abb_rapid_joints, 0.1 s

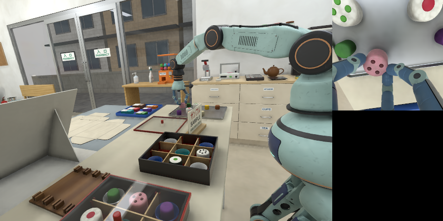R joints 35 64 44 4 66 -85, 549 -397 50, 0 0 -100, 66 75 0, 23, tips 0 -47 147, 6 2 147, -5 3 147. Torso joints 290. Base. Camera 196 653 320, 38 -88 -27, -92 -38 -7
MoveAbsJ [35.0,64.4,44.2,4.5,66.1,-85.4], vmax, fine, tool0;
g_MoveTo 23.5;
Set_thumb [0.0,-46.6,146.7];
Set_index [6.2,2.3,146.6];
Set_middle [-5.3,2.8,146.9];
Set_torso [289.8];
Set_base [0.0,0.0,0.0];

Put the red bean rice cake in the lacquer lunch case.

MoveAbsJ [35.2,61.3,44.0,4.4,69.4,-85.4], vmax, fine, tool0;
g_MoveTo 9.1;
Set_thumb [0.0,-38.4,145.7];
Set_index [-6.0,-3.7,139.4];
Set_middle [6.4,-3.2,139.8];
Set_base [-0.1,0.2,0.0];
